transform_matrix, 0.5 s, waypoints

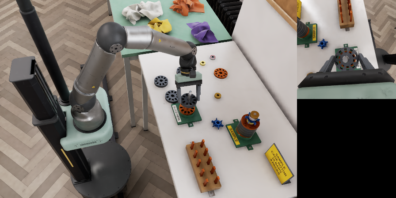R 508 -91 112, -3 -50 -87, -100 6 0, 76. Base. Camera 176 -701 976, 14 60 -79, 97 -23 0
matrix: -0.047 -0.998 -0.029 0.508 -0.864 0.056 -0.500 -0.091 0.501 0.001 -0.866 0.112; gripper: 0.076
base: 0.000 0.000 0.000

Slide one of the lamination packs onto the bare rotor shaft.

matrix: -0.047 -0.998 -0.029 0.508 -0.864 0.055 -0.500 -0.091 0.501 0.002 -0.865 0.064; gripper: 0.066
